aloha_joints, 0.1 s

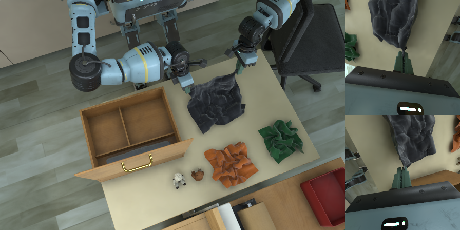R joints 121 19 -102 114 72 -73 9, 445 1 894, 26 14 -96, 96 -1 26, 2. L joints 123 61 -105 130 75 -69 -19, 441 228 898, 25 -13 -96, -97 1 -25, 2. Torso joints 404. Base. Camera 902 -242 2017, -31 13 -94, 35 94 1
[2.148, 1.057, -1.827, 2.264, 1.306, -1.204, -0.338, 0.02, 2.108, 0.325, -1.775, 1.994, 1.265, -1.276, 0.156, 0.02, 0.404, 0.000, 0.000, 0.000]

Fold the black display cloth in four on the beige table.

[2.173, 1.017, -1.812, 2.176, 1.393, -1.218, -0.405, 0.00, 2.124, 0.325, -1.755, 1.912, 1.343, -1.267, 0.061, 0.00, 0.403, 0.000, 0.000, 0.000]
